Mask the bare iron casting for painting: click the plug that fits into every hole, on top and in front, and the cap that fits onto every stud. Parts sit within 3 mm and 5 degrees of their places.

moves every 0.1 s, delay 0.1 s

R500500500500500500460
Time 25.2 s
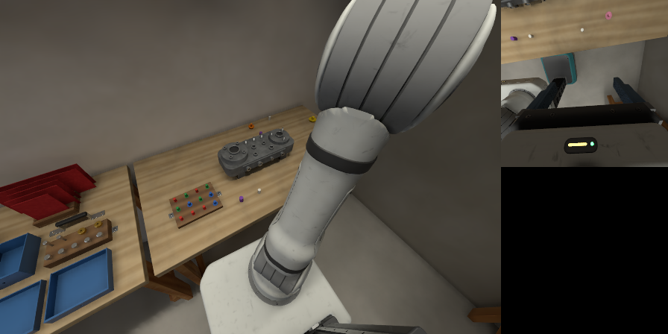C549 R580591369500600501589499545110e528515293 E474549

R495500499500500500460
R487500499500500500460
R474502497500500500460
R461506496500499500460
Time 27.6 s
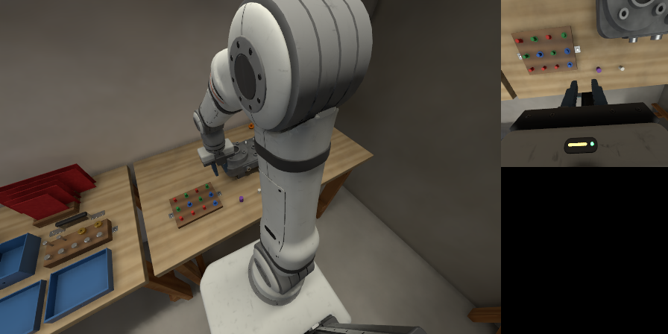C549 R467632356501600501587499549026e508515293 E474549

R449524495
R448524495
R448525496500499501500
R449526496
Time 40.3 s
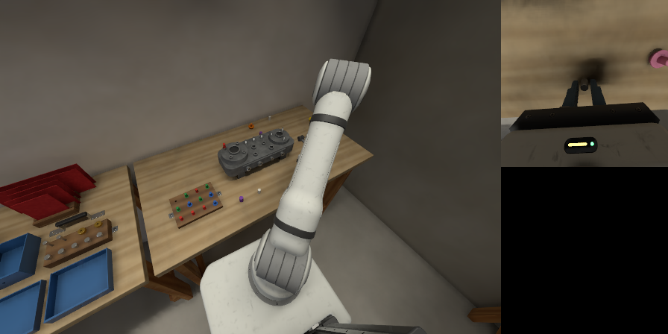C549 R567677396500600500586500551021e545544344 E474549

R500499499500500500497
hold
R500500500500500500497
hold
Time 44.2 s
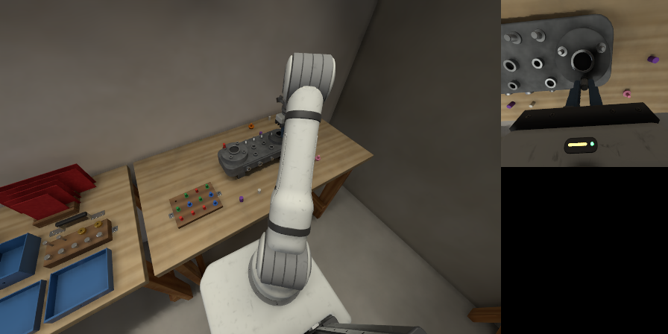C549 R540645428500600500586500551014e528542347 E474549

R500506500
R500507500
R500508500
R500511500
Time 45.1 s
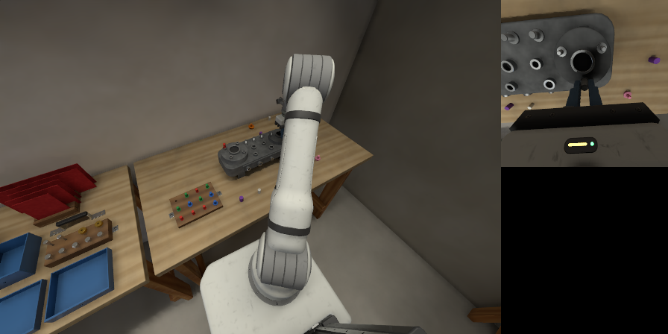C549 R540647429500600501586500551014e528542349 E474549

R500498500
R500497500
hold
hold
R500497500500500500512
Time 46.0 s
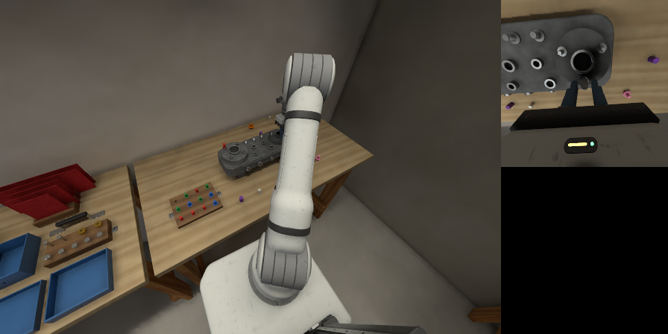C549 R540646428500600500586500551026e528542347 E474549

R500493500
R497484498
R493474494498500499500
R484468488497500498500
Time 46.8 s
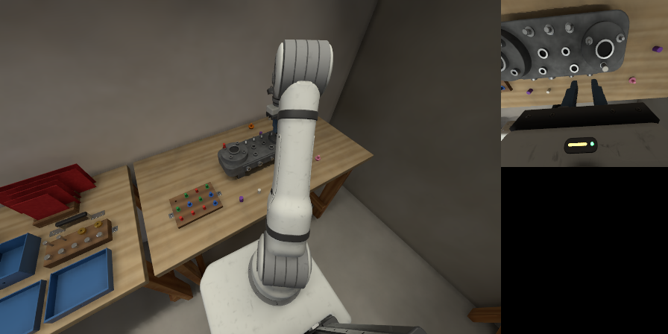C549 R527630418505600493586499551026e521534339 E474549

R453497466493500497500
R454501466493500497500
R454504466493501496500
R453506466494500497500
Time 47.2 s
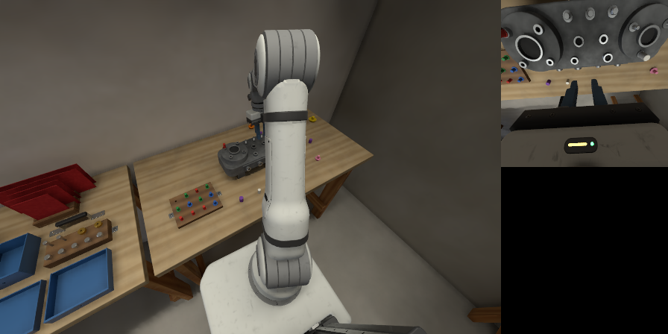C549 R507629403510598484586500551026e512529331 E474549

R453508467494500497500
R454509467493500497500
R454510467493500497500
R454512467493500497500
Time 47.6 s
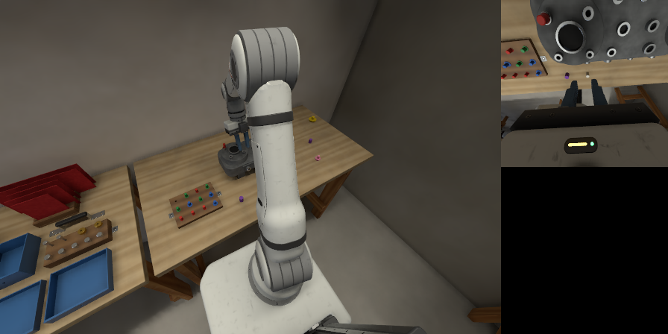C549 R487632389515596475586499551026e503528328 E474549

R455513467494500497500
R455514468494501497500
R455514467494501497500
R455515468493500497500
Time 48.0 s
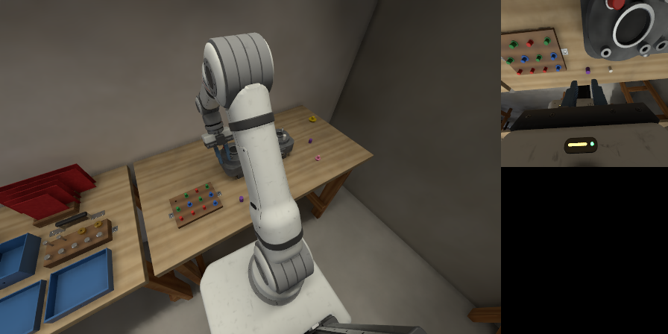C549 R468638375520592467586499551026e493530327 E474549

R455516468493500497500
R455518469494500497500
R456519469494500497500
R456520469494501497500
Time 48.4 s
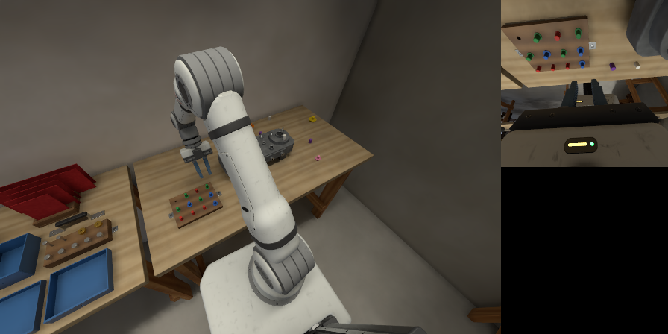C549 R449645361526587459586499551026e481535328 E474549

R457521469493501497500
R458524470493500497500
R459528472494500497500
R464531475494501498500
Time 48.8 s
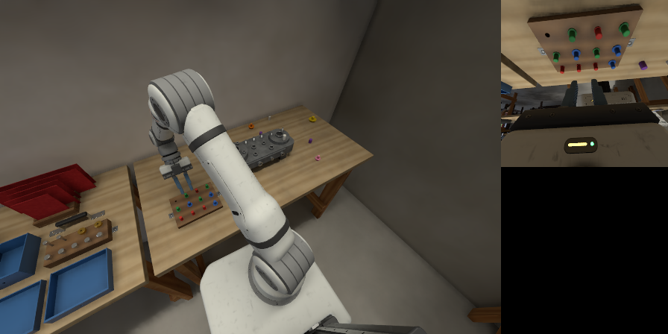C549 R431655347530581450586499551026e466544328 E474549

R471533480495501498500
R481532487496500499500
R490528493498500499500
R497522497
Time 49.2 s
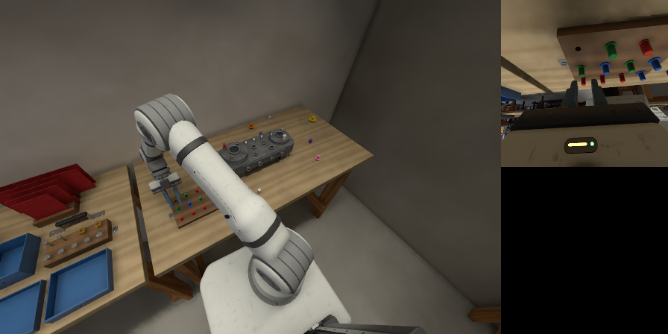C549 R420669339533577445586499551026e454557330 E474549

R499514499
R500507500
R500503501
hold
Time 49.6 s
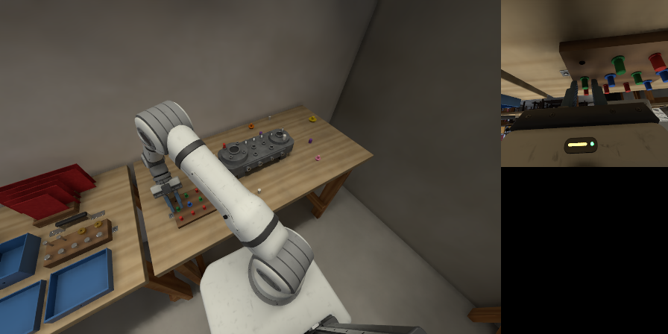C549 R420674339533577445586499551026e451561331 E474549

hold
hold
R500500500500500500474
hold
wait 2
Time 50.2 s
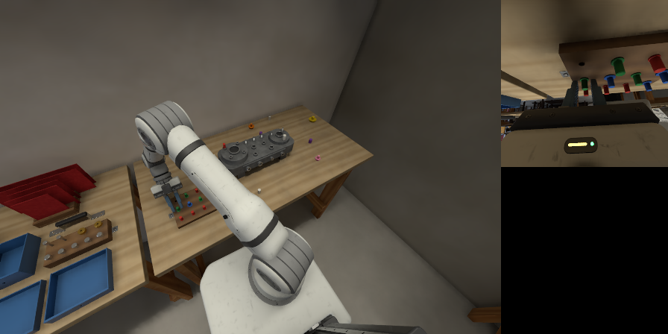C549 R420674339533577445586499551019e451562332 E474549

hold
hold
R500497500
R500492499
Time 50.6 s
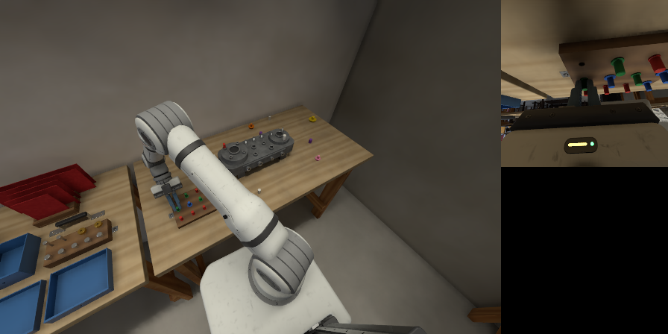C549 R420674339533577445586499551010e451562332 E474549

R502485500500500501500
R505477501501501502500
R513473504504502505500
R523473508506503508500
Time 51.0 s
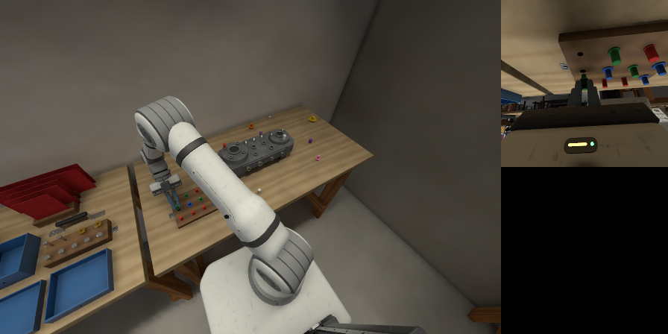C549 R420668339531578445587500550010e453557330 E474549

R534477512508505510500
R542484514510506511500
R546489515511505512500
R547493516511505512500
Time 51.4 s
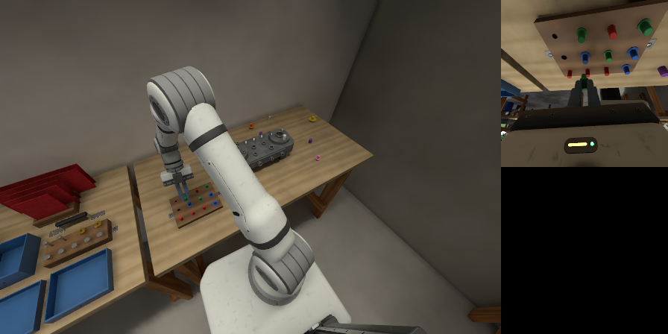C549 R433659344516587453589508544010e469540326 E474549

R548495517511505512500
R548497518511506512500
R548498518511506512500
R548499518511506513500
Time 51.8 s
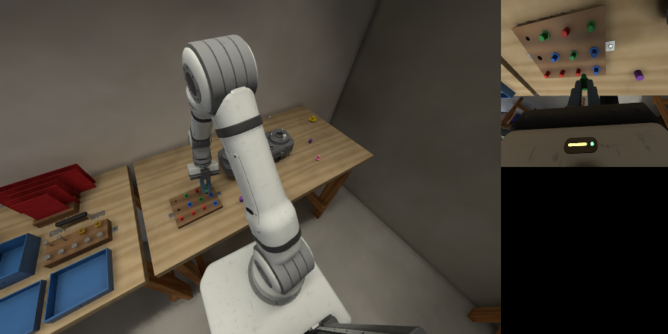C549 R454657352495594467590518539010e489529322 E474549

R548499518511505513500
R548500518511505512500
R547500518511506512500
R547501519511506512500
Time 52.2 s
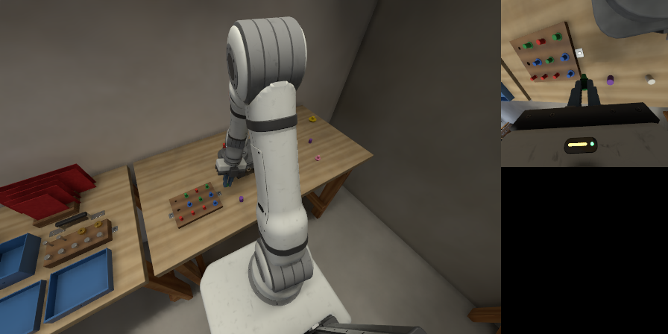C549 R475656360475595484589530536010e505523320 E474549

R548501520511505512500
R548502520511505512500
R547502520511506512500
R547502520511506512500
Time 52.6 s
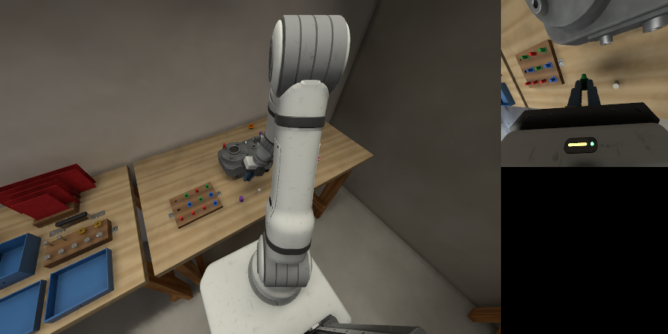C549 R495657368457590501585541534010e519523321 E474549

R548503521511505513500
R548504522511505513500
R548504522511506512500
R547504522511506512500
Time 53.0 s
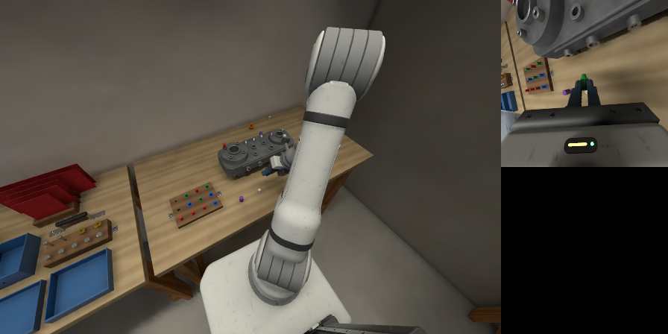C549 R516658378441579519579551534010e536529328 E474549

R547505523511506513500
R546508525511506513500
R540510525510506512500
R531511526509505510500
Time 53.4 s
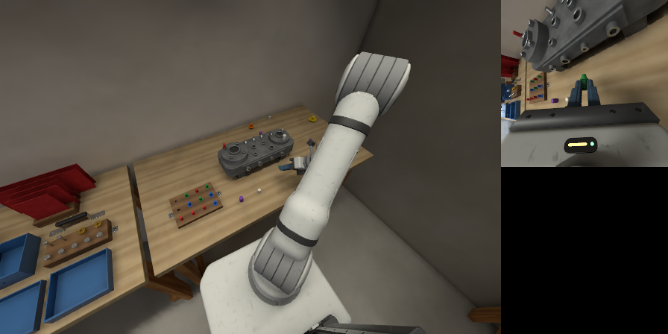C549 R536661388430562535571560537010e555540334 E474549

R520509522507504507500
R508506516504502504500
R501503509
hold
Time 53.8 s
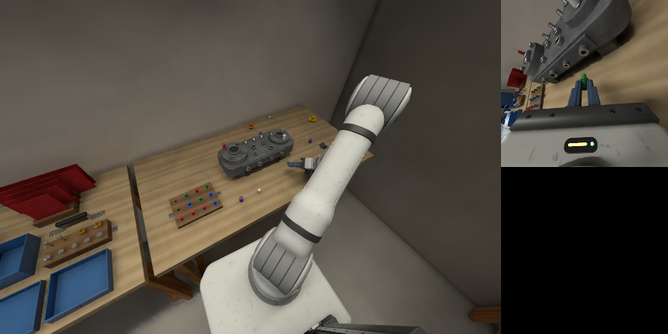C549 R546664397426550545566564539010e565551339 E474549

R500500501500501500500
hold
hold
R498497507
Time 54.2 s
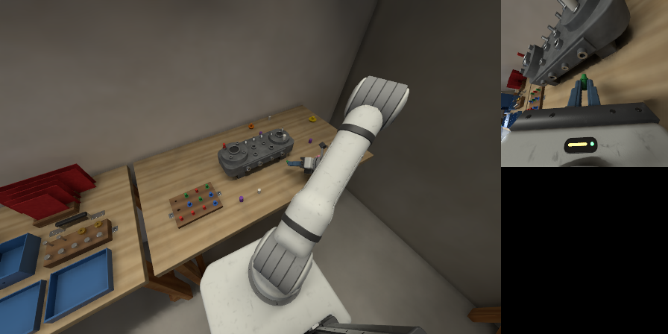C549 R546665398426549545566564539010e565551340 E474549

R496495515
R494496518
R492499516
R493500513
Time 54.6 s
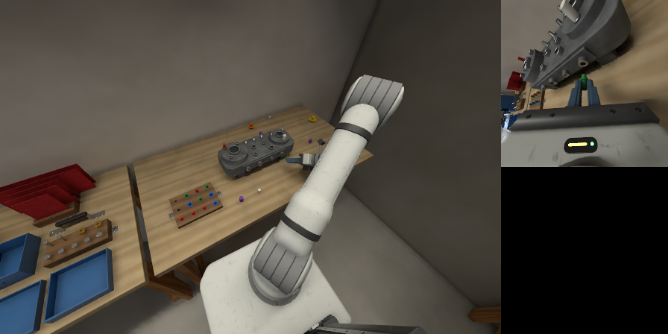C549 R544663403426549545566564539010e563551342 E474549

R494500510
R495499509
R496499508
R495500509
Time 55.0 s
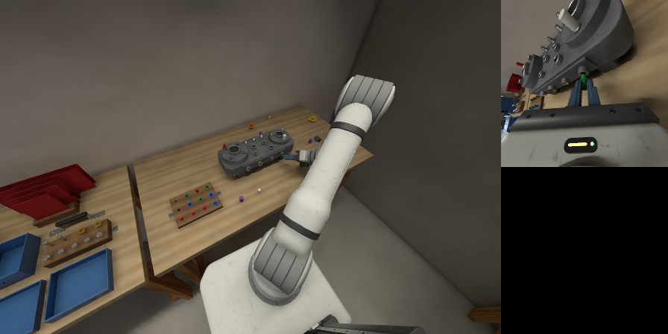C549 R541663408426549545566564539010e561552344 E474549

R495500510
R494500510
R492500514
R492501514
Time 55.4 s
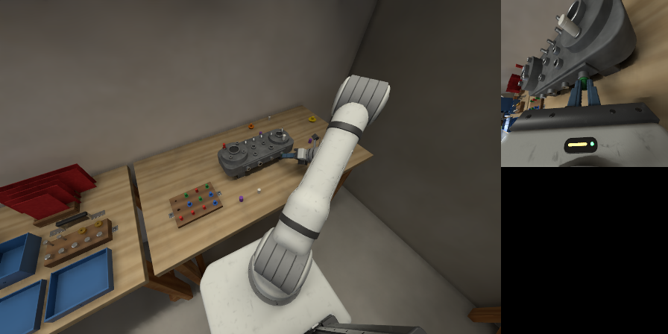C549 R540663411426550544566564539010e559553346 E474549

R493501513
R496501506
R500500500
R501500498501501501500
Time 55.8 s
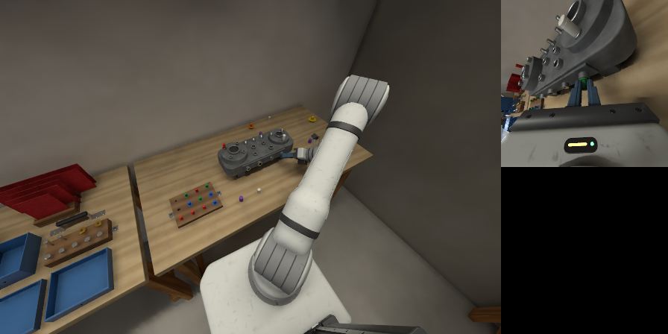C549 R540663410426550544566564539010e559553346 E474549

hold
hold
R501500498500500500516
hold
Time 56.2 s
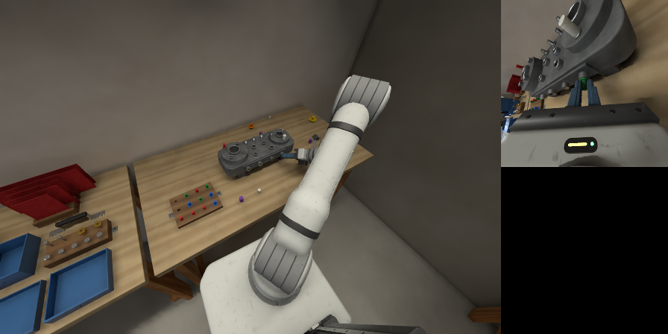C549 R540663410426549545566564539010e560553345 E474549

hold
R501500499
hold
hold
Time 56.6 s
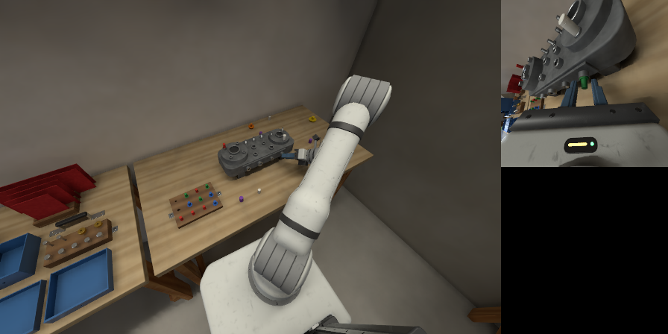C549 R540663409426549545566564539026e560553345 E474549

R501500497
R503500493
R507500484498500499500
R509500471495500497500
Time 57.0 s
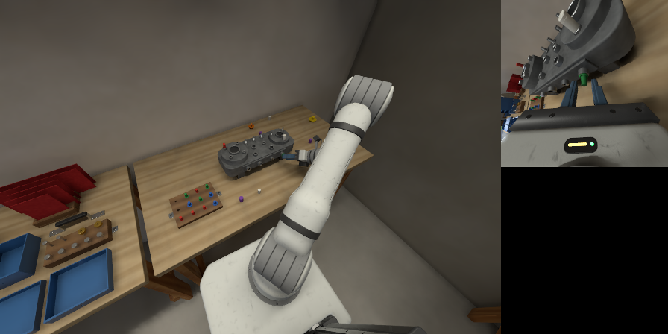C549 R541663407426550545566564538026e561552344 E474549

R507499460491501496500
R500498452488501494500
R490498450487500493500
R478498451486500493500
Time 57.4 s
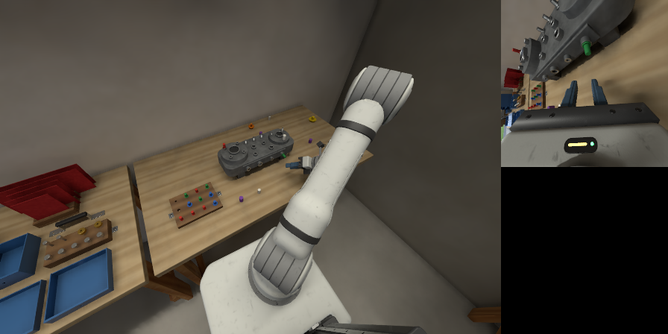C549 R543663390430560538571564529026e561545336 E474549

R468497456485500493500
R461496460485500492500
R457496464485500492500
R455496467485500493500
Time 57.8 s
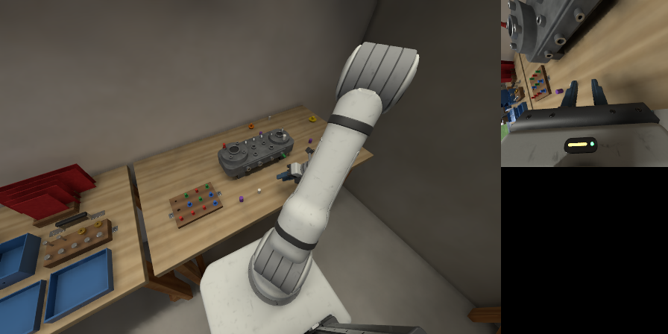C549 R529662371438574525578560515026e550533328 E474549

R454497470485500493500
R453497472486500493500
R452496474486500493500
R452496476486500493500
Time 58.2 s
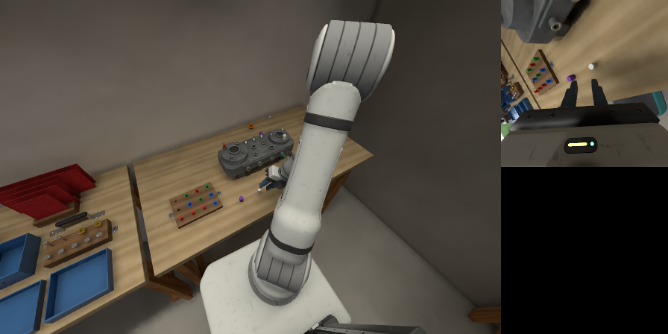C549 R510660359447584509585553502026e533525322 E474549

R451497477486500493500
R451497478485500493500
R451497479485501493500
R450497481486501493500
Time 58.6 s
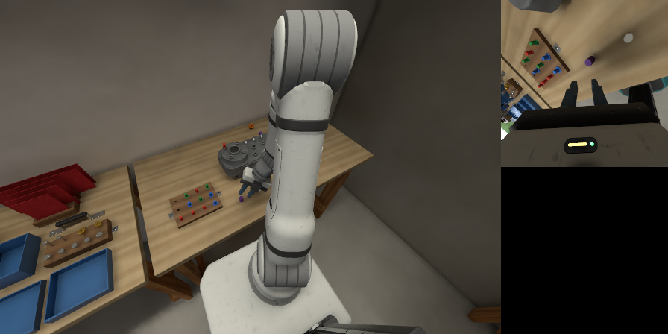C549 R489659349457590491590542492026e517521317 E474549

R449497482486501494500
R449498482485500494500
R449499483485500493500
R449499484486501493500
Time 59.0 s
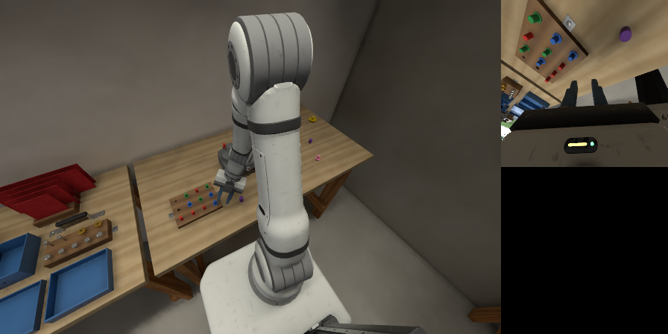C549 R467658340467590472594530483026e504522317 E474549

R448500484486501494500
R448502485485501494500
R448505487485501494500
R449509487485501494500
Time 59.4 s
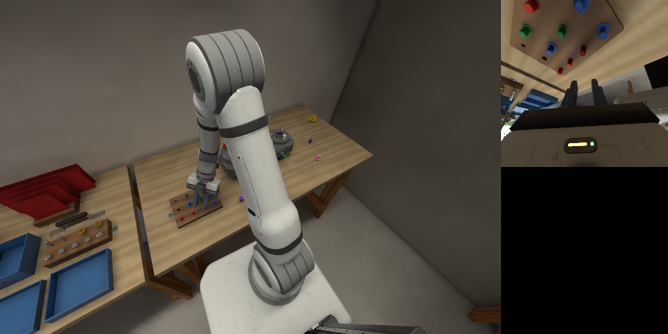C549 R445659333476586455596515477026e489527320 E474549

R455514488486501494500
R464520492488501495500
R476523495492501497500
R488523498495501499500
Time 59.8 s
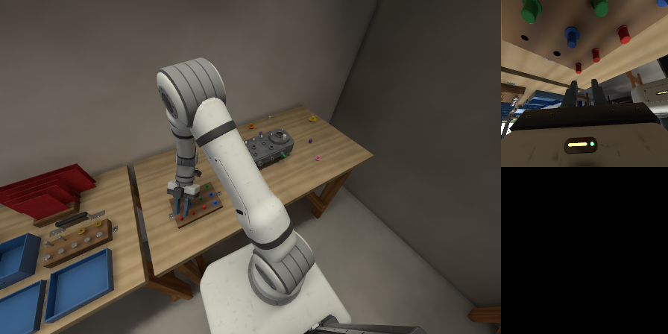C549 R427666328483578440597502475026e472539327 E474549

R495519499498500500500
R499513500
R500507500
hold
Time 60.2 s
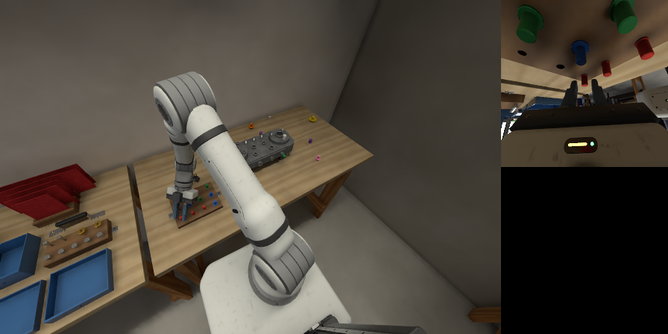C549 R425673328484577438597500475026e466546332 E474549

R500501501
hold
R500500500
R500499500500500500474
hold
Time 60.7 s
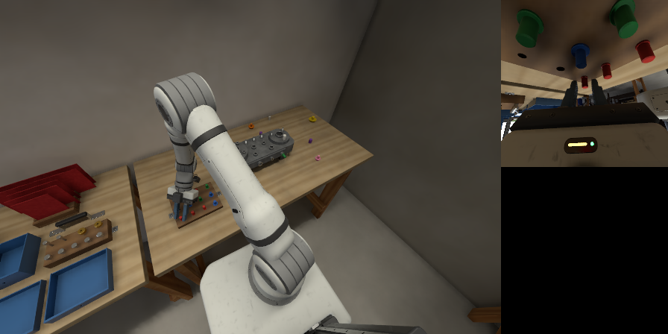C549 R425674328484577438597500475026e466547332 E474549

hold
hold
hold
hold
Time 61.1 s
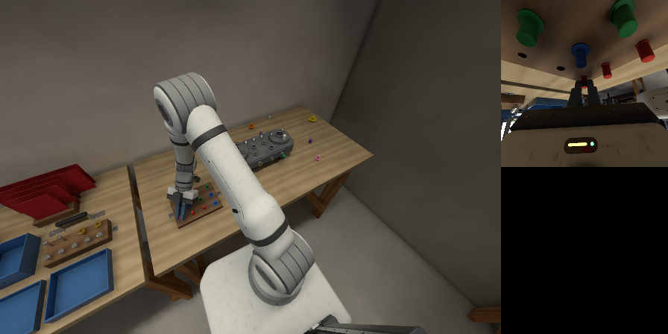C549 R425673328484577438597500475010e466547332 E474549

R500497500
R500493500
R502485500
R503477501501500501500
